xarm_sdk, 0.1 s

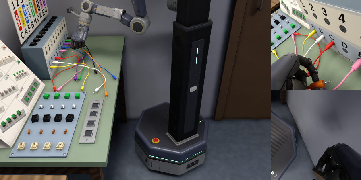R 72 -241 694, -50 0 -86, 86 0 -50, 9, tips 18 30 107, 18 65 108, 6 43 74, -10 40 66, -21 39 60. L 269 497 865, 26 4 -96, 66 -74 15, 1, tips 18 -34 106, 22 -56 108, 6 -45 63, -10 -43 56, -22 -42 51. Base. Camera -1093 826 1531, 73 -37 -58, -47 -88 -4
right.set_servo_cartesian([71.7, -241.1, 694.0, -149.8, 0.0, 90.0])
right.set_gripper_position(82)
right.move_thumb(17.5, 29.7, 106.5)
right.move_index(17.5, 64.6, 107.8)
right.move_middle(6.3, 43.2, 74.2)
right.move_ring(-9.6, 39.9, 66.2)
right.move_little(-21.4, 39.1, 59.7)
left.set_servo_cartesian([268.8, 497.3, 865.4, 171.3, -12.7, 43.8])
left.set_gripper_position(7)
left.move_thumb(17.5, -34.5, 106.0)
left.move_index(22.2, -55.8, 107.9)
left.move_middle(6.5, -44.7, 62.8)
left.move_ring(-10.0, -42.9, 55.9)
left.move_little(-21.6, -41.8, 50.8)
base.move(0.0, 0.0, 0.0)

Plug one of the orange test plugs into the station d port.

right.set_servo_cartesian([71.8, -241.1, 694.0, -149.9, 0.0, 90.0])
right.move_thumb(17.5, 29.0, 106.4)
right.move_index(17.8, 65.0, 107.8)
right.move_middle(6.3, 43.3, 74.5)
right.move_ring(-9.7, 39.5, 66.0)
right.move_little(-20.9, 39.1, 59.4)
left.set_servo_cartesian([262.7, 519.0, 856.6, 174.6, -12.5, 55.6])
left.set_gripper_position(0)
left.move_thumb(18.5, -39.5, 104.0)
left.move_index(20.2, -48.8, 103.9)
left.move_middle(6.5, -44.8, 62.7)
left.move_ring(-10.2, -43.2, 55.8)
left.move_little(-21.0, -41.6, 51.0)
